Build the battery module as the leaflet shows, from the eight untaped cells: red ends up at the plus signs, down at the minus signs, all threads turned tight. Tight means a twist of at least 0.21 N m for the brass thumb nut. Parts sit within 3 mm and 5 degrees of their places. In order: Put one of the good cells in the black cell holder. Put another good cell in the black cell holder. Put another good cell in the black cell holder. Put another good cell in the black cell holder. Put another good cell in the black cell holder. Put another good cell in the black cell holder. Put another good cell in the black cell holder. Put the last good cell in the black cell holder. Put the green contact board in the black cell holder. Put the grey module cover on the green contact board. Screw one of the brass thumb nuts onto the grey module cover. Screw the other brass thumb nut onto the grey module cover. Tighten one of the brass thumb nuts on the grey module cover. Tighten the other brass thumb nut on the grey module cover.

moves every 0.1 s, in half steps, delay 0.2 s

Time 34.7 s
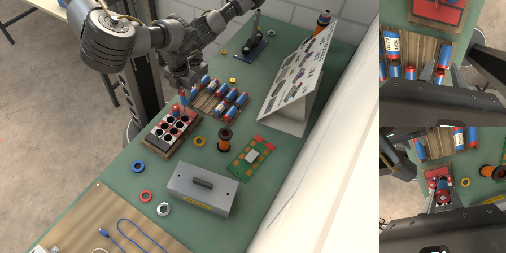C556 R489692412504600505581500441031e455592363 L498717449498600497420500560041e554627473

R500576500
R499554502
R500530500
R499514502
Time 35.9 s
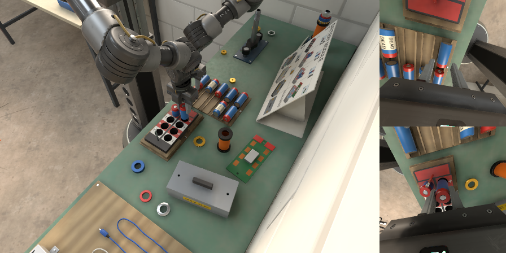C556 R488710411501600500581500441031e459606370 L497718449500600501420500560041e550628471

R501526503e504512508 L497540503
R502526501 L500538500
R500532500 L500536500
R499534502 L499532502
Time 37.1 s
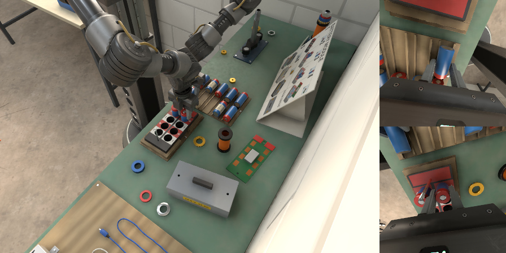C556 R489720411501600500581499441031e459613372 L497730450500600500420500560031e547634474

hold
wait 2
R500502500502500501510 L500480500
R500498500502500501506 L500458500e513476488
R500476500 L501432498497500501500e523462483
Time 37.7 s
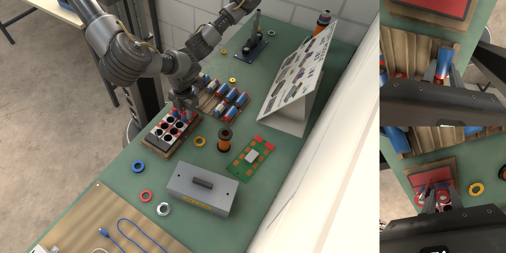C556 R489720411501600500581499441031e459613372 L497730450500600500420500560031e547634474

R500446500 L500418494494500504500e531448480
R500418500 L503426482485500512500e549452501
R501404503503500497509 L505442470476500519500
R505414508512500490500 L506458466470500523500
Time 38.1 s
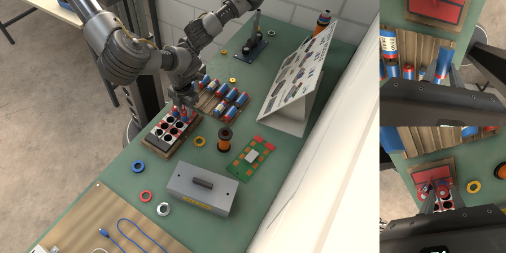C556 R489713411501600500581500441037e459609371 L497715448498600497420500560031e551627471

R508432514523500483500 L507464464468500524500
R509450516531500480500 L506466462467500526500
R509464516534500477500e417496459 L505464459468500524500
R511470517534500477500 L506464462468500524500
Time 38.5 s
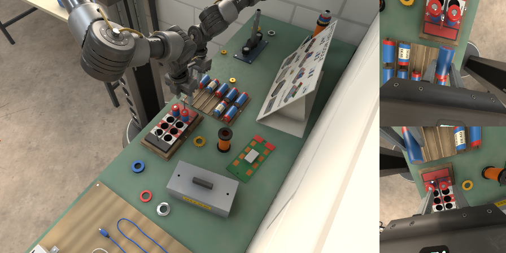C556 R490696413509599511581499441046e453599363 L498707442483596476420500560031e564623480

R511470517532502476500 L507462464468500524500
R511470517532502476500 L509464465468500524500e528514579
R511468517533500474500 L508464467468500522500e521512570
R509468516532500476500 L506472472474500518500e514512554
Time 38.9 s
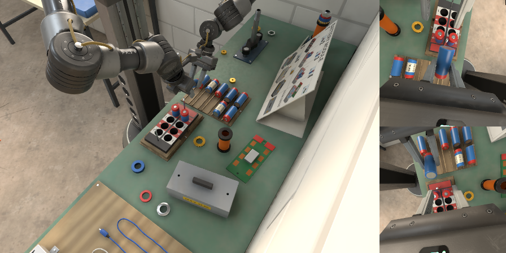C556 R492690416525591533580500440046e436599356 L499699434467584457420500560031e573625497

R507470515532500478500 L503480480480500514500
R507476511526500482500 L502490490
R506482507520500486500 L502494494494500504500
R504488506512500492500
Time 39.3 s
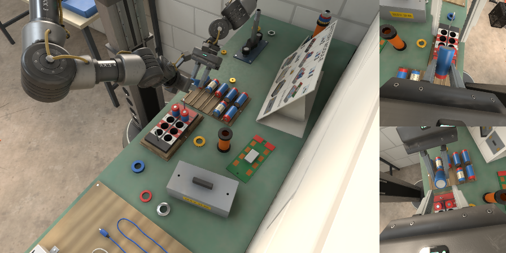C556 R494684420538577552580500440046e422603353 L500694429458572444420500560031e576628508

hold
R501498503501500498500
hold
hold
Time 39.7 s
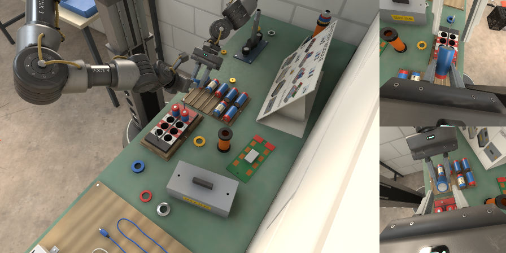C556 R495682420542571557580500440046e417605353 L501694428457571443420500560031e576628509

R508518514
R517534528
R523540534
R523534530
R513520518
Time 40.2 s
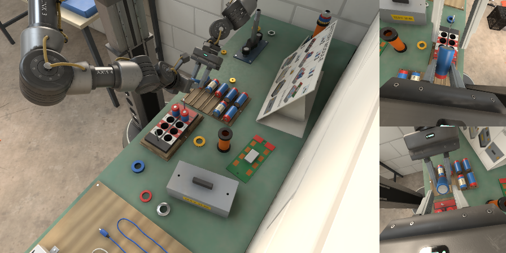C556 R496685423542571557580500440046e419608354 L500694428458571443420500560031e576628509

R504508506
hold
R498500499500500500460
R500500500500500500460
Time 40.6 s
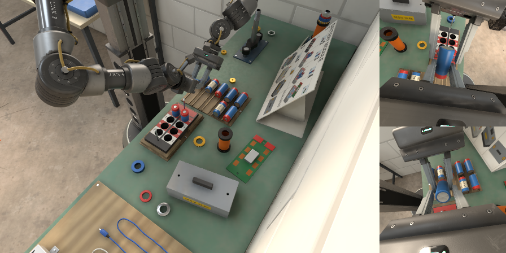C556 R499690427542571557580500440046e423612357 L501694428457571443420500560031e576628509

R500500500500500500460
R499498502500500500468
L499500502500500500510
hold
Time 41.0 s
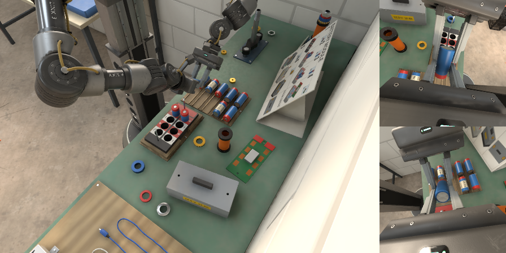C556 R499690427542571557580500440031e423612357 L501694428458571443420500560031e576628509

R500500500 L500500500
hold
R499498497 L503496503
R490486488499500502500 L513480518
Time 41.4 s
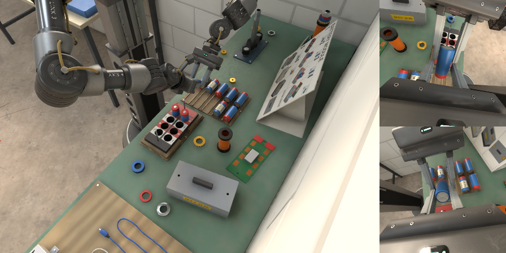C556 R499690427542571557580500440031e423612357 L501694428458571443420500560041e576628509

R479476477494500504500 L529466532503500497500
R470480476486500510500e497458484 L547484539512500490500
R466494481479500516500 L561516536523500483500
R465502480473500520500 L568544530532500478500
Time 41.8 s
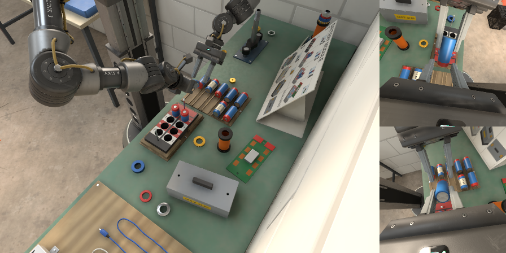C556 R497687424541573555580500440031e421610355 L505690433459572444420500560041e579625512

R463506478470500523500 L569556521534500477500
R462506475470498523500 L566560518535500475500e496470441
R460504476470498523500 L563558519533500474500e491474439
R457502478470500523500 L564556522533500474500
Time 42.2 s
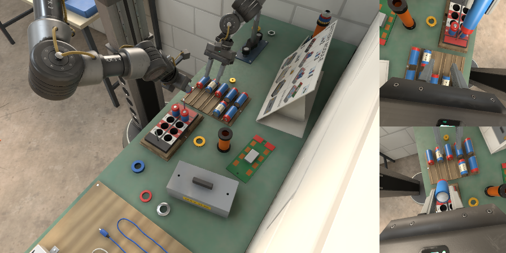C556 R489687419529587539580500440031e426602353 L518698438471587461420500560041e582617508

R459502478470500523500 L566554523533500474500
R461502479470500523500 L566552523533500474500
R462506477468498524500 L563550519532500476500
R463526478471498521500e574494532 L549542516526500482500
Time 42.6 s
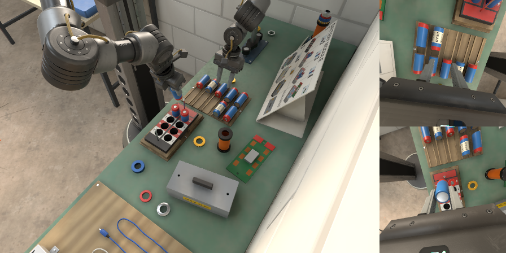C556 R481688415515597520580500441031e436595355 L532710443487598483420500560041e579614496

R468550482476500519500e560518533 L534528511518500485500
R478574490485500512500e532548529 L518516509510500491500
R491586497e506566524 L507506503
R496578499
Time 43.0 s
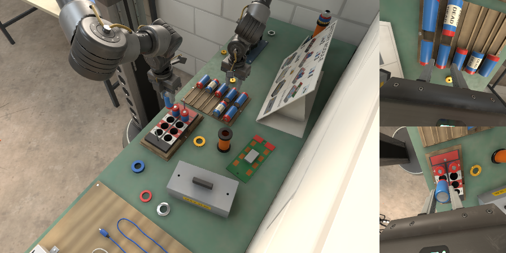C556 R474695410501600502581500441031e450594360 L541717446499600499420500560041e574615487

R500556500500500500500
R500530500
R501512503
L499500502
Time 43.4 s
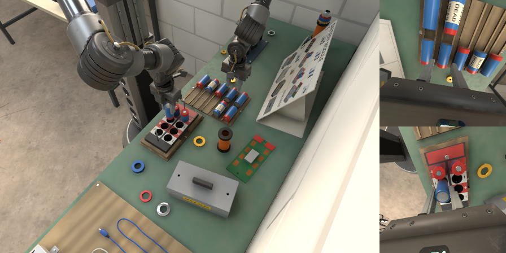C556 R473710410500600500581501441031e450606364 L541718446500600500420500560041e573615486

hold
hold
hold
R500510500 L499516504502498501500
R499522502 L498532506
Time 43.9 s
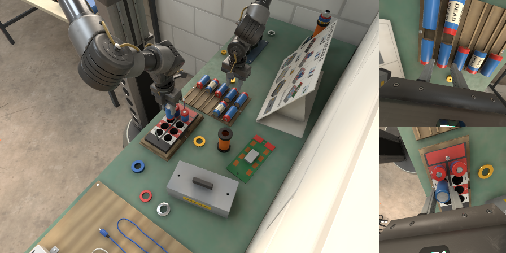C556 R473710410500600500581500441031e450607364 L541718446500600500420500560041e573615486

R499528502 L498540506500498500500
R500526500 L500536500
R501530503 L500536500
R499536502 L500532500
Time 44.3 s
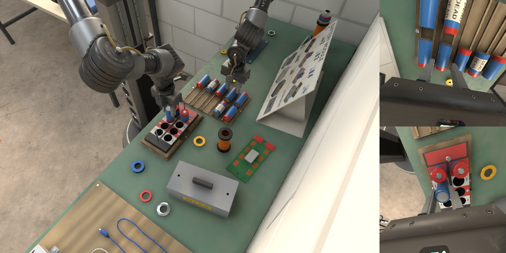C556 R473714410499600500581500441031e449610365 L541723447500600500419499559041e572618487

R499524502 L499520502
R501508503
hold
L500500500500500500460
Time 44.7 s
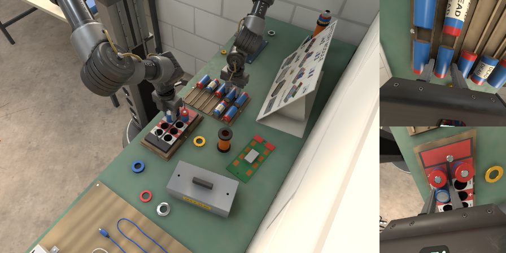C556 R473720410500600500581500441031e448614366 L541729447500600500419500559041e569622487

hold
hold
hold
hold
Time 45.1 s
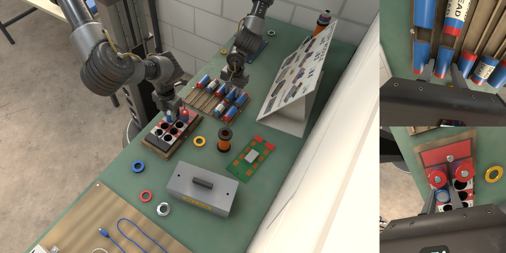C556 R473720410500600500581500441031e448614367 L541729446500600500419500559038e569622487

hold
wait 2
R501504503502500501510 L502482501e508484495
R501500503502500501506 L500460500
R501476503e505480493 L497432497497500501500
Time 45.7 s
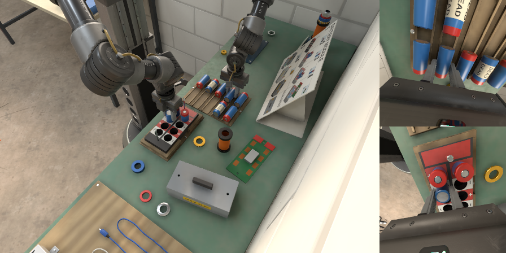C556 R473720410500600500581500441031e448614366 L541729447500600500419500559031e569622487

R501448503e507460486 L487416495494500504500
R502418501501500498500e508440479 L465422485485500512500
R501404503503500497509e503432475 L443444476476500519500
R514410507512500490500 L428458469470500523500
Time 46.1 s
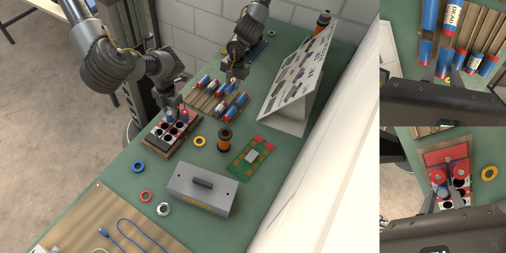C556 R474713411500600501581501441037e449610365 L539715446498600497419500559031e574615487

R527430512523502483500 L427462466468500524500
R535454515529502479500 L429464467468500524500
R536464518532500476500 L427466466468502524500
R538470518534500477500 L427466466468502524500e505528544
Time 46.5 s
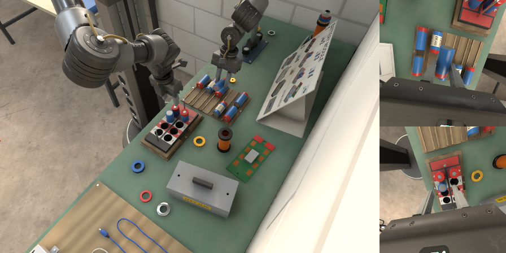C556 R477697412508599511580500441046e445599359 L525706440483596477419500559031e578614494

R538470518535500475500 L430464470468500524500e499532542
R538468518533500474500 L432462470468500524500e495536541
R539468517533502474500 L437466474468500522500e490540539
R537468516532502476500 L448472479474500518500
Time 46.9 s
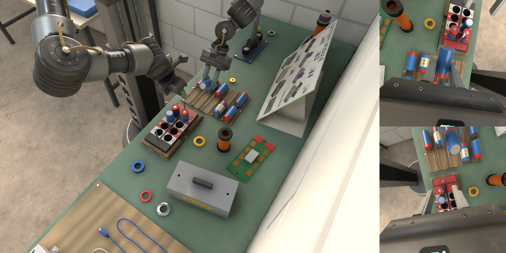C556 R485690416524591534581500441046e430599354 L511699433468584457419500559031e579620502

R535468515530500477500 L463480484482500515500
R527474512524500481500 L478488490488500508500
R520482510518500485500 L491496497
R511490504512502492500 L498498499
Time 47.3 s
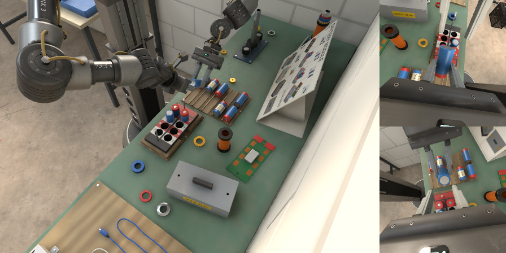C556 R493684419538576552580500441046e419603353 L501694429458572444420500560031e577626508

hold
R501498503
hold
hold
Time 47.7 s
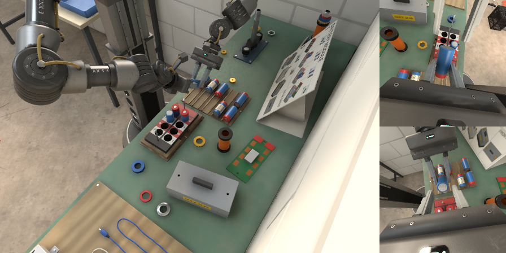C556 R494682420542571557580500440046e416605353 L501694428458571443420500559031e576628509

R500500500
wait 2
R508516512
R518534526
R522540532500498500500e539530517
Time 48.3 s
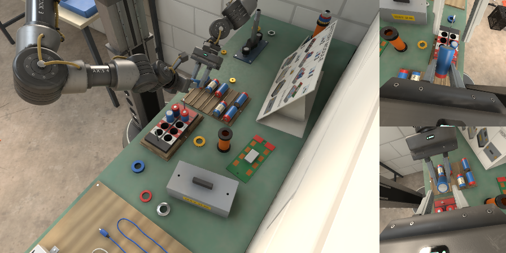C556 R495682420542571556580500440046e416605353 L501694428458571443420500559031e576628509

R521536529e533526514
R515522518e520516510
Re507508505
hold
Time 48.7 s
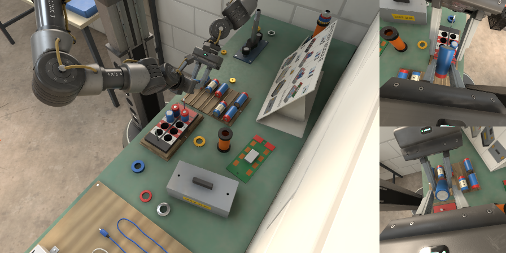C556 R499689426542571557581500441046e423610356 L501694429458571443420500559031e576628509

R498498499500500500460
R500498500500500500460
R500500500500500500460
R500500500500500500469
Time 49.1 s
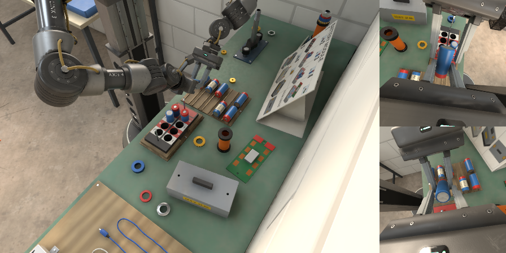C556 R499690427542571557580500441036e424612356 L501694428458571443420500559031e576628509

L500500500500500500510
hold
hold
hold
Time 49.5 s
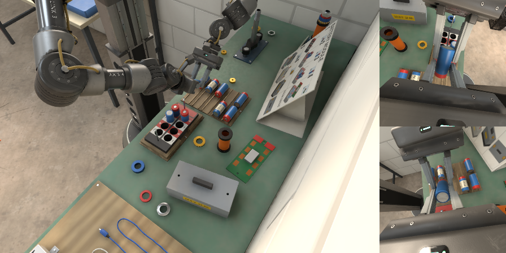C556 R499690427542571557580500441031e423612356 L501694428458571443420500559040e576628509

R500496500 L501496503
R492486488498500499500 L513480518
R481476476495500502500 L526466529503502499500
R477482470488500510500 L544486519512502492500
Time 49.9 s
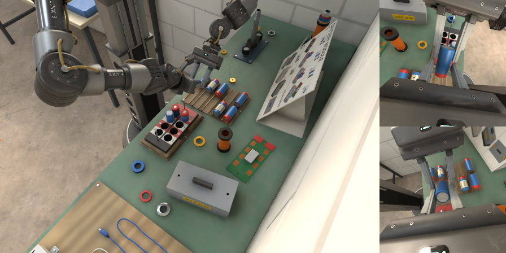C556 R499689426542571557580500441031e423611356 L501693429458571443420500559041e576627509

R479494471479500518500 L558516500523500483500
R479504471473500520500 L562544483532500478500
R478506466471500521500 L561554474533500474500
R477506466470500523500e553454501 L558558470533500474500e474468403
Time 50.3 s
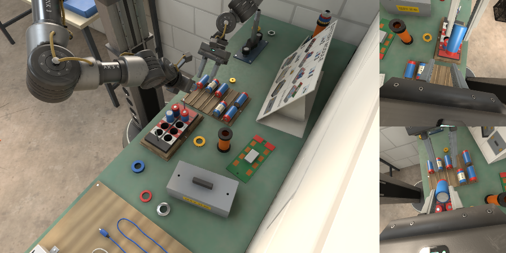C556 R495687421536580548580500440031e423605354 L510692432464579451420500560041e580620508

R477502466470500523500 L557556472533500474500
R476502468468498522500 L558556475533500474500
R476502468468498524500 L558554477533500474500
R477502466469500525500 L556554476533500474500
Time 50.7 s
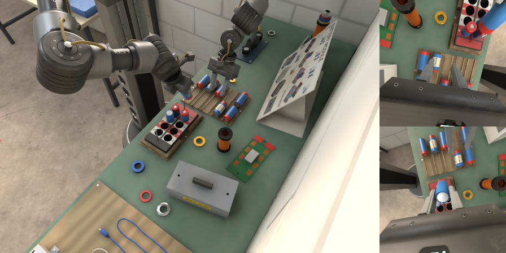C556 R490688413523593530580500440031e433597354 L523704426479594472420500560041e576614490

R477506466470500523500 L555550473532500476500
R476526468471500521500 L544540480526500482500
R481548471474500518500 L529526485518500485500
R488574485485500512500 L517514494
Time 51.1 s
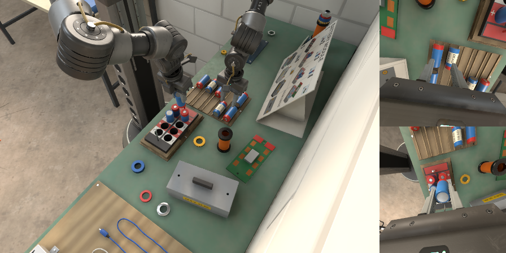C556 R485689406507599509581500441031e445591357 L534715421495600494420499560041e564613473

R495586496e513558522 L507506498
R497580501 L504502501501500498500
R499556502
R500530500
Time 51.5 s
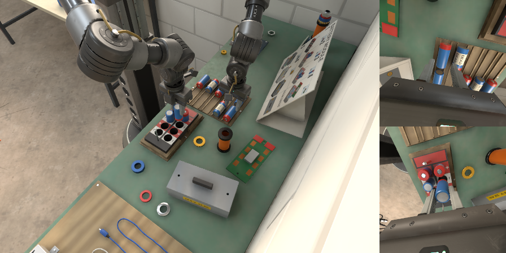C556 R483705403500600500581500441031e452598363 L537718420499600500420499560041e556614467

hold
R499502502
hold
hold
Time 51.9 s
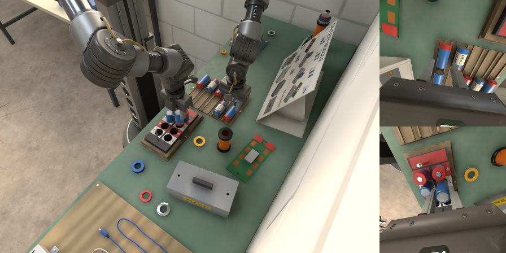C556 R483710403500600500581500441031e452604364 L537718419500600500420500560041e556614466

hold
R500508500 L499516502500498500500
R498518499 L500532504
R497526501 L500542504500498500500
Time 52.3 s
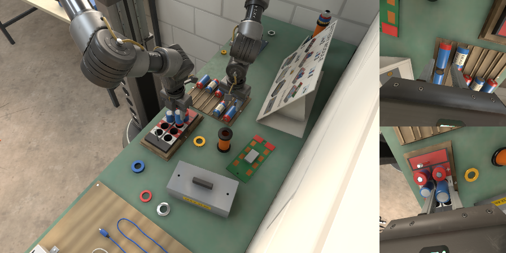C556 R483711404500600500581500441031e452604364 L537718419500600500420500560041e556614466

R499526502 L499540502
R502530501 L500536500
R502534501 L499532502
R499524502 L500518500
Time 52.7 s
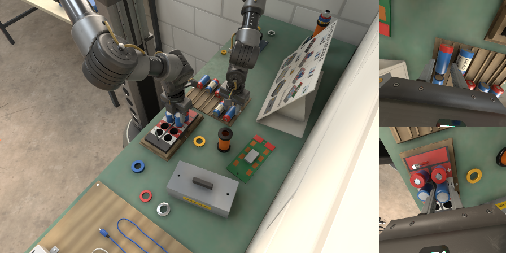C556 R483716403500600500581500441031e452608366 L537726420500600500419499559041e553619466

hold
hold
L500500500500500500460
hold
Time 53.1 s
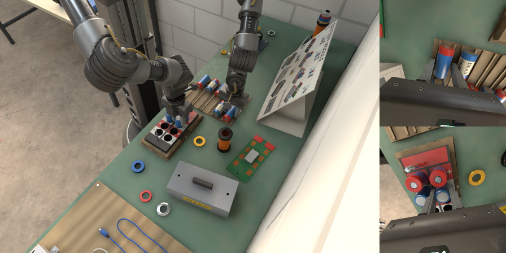C556 R483720403500600500581500441031e451611367 L537729420500600500419500559041e550622466

hold
hold
hold
hold
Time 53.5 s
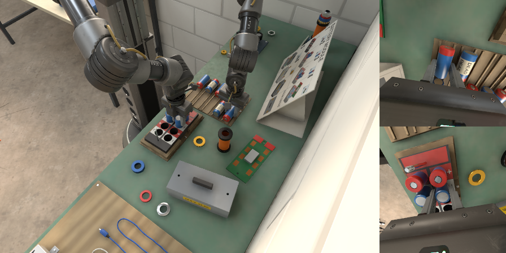C556 R483720403500600500581500441031e451611367 L537730420500600500419500559031e550622466

R499502502500500500510 L500480500
R499498502500500500506 L500458500
R499476502 L497432501497500501500e545452506
R500446500 L488418504494500504500
R502416501503500499500e502438477 L467424507485500512500
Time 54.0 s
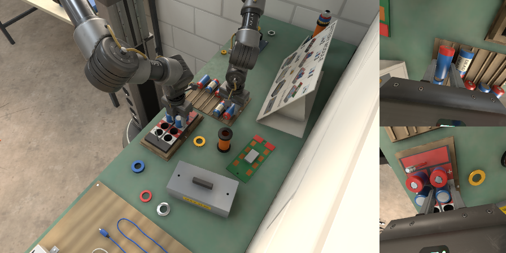C556 R483719404500600500581500441037e451611367 L537724420500600500419500559031e552620467

R502404505505500498509e499428474 L448442513476500519500
R508412512512500490500 L436458517469500525500
R515432523523500483500 L436464517468500524500
R519452529529500479500 L434466516468500524500
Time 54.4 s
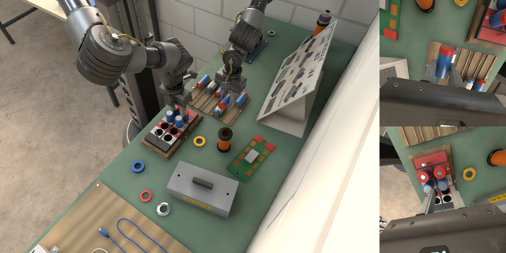C556 R483703404502600502581500441042e451600363 L530710422491599487419501559031e565612473

R519464529532500478500 L433464513468502524500
R521470529534500477500 L433464513469502527500
R520470531535500475500 L435464514467500526500e521532574
R522470532533500474500 L439464516468500524500e514534571
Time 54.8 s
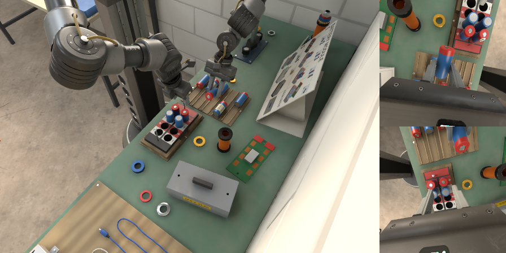C556 R487693410517596522581500441046e440596356 L516703425475591466420500559031e574616488

R520468531532500476500 L441464516470502523500
R521468529532500476500 L455472513476500519500
R520470527532502478500 L467480509482500513500
R516476521526502482500 L482488504489500507500
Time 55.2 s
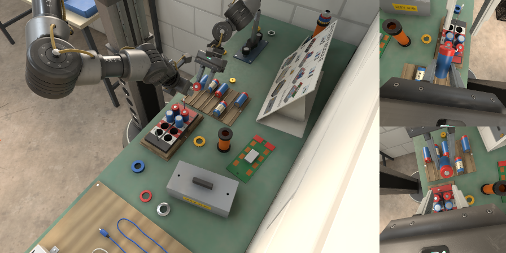C556 R492686416532584543581500441046e426600353 L504696428461576448420500560031e577623502

R512482515518500485500e477510500 L491494501
R505490508512500492500 L497500501
R502496505 L499500502499500502500
hold
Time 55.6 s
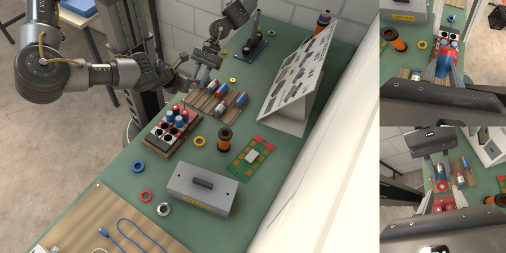C556 R494682420542572556580500440046e418604353 L501694428458571443420500560031e576627508

hold
hold
hold
R510516514
R519532529
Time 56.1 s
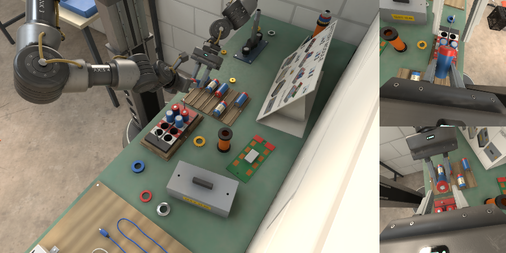C556 R495682420542571557580500440046e417604353 L501694429458571443420500560031e576627509

R523538534
R522532527
R513522518
hold
